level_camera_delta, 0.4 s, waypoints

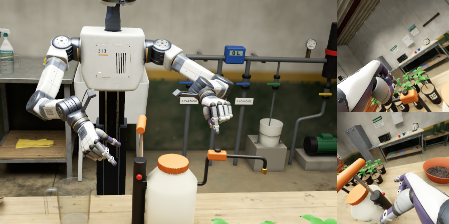R -136 614 1208, 82 58 4, 0 7 -100, 72, tips 15 -12 123, 16 105 124, 6 44 74, -10 40 67, -21 39 60. L 189 525 1231, 18 74 -65, -20 68 71, 0, tips 21 -44 81, 17 -48 125, 6 -43 74, -10 -40 67, -22 -38 59. Camera 904, 2 36 93, 100 -6 0

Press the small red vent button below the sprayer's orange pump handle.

R517513497504501503479t500514502i500487502m500500500r500500498l500501499 L503533487500501499500t500500500i500500500m500500501r500500500l500500500
